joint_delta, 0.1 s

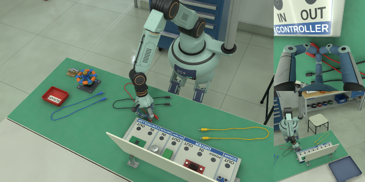R joints 11 29 108 37 31 81, 484 -27 15, 17 26 -95, -53 -79 -31, 7, tips 0 -16 130, 9 3 132, -9 3 132. Torso joints 213. Base. Camera 1199 421 1191, -54 -38 -75, -48 87 -9

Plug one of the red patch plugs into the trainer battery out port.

R500484500483513520493t500502500i492497496m507497496
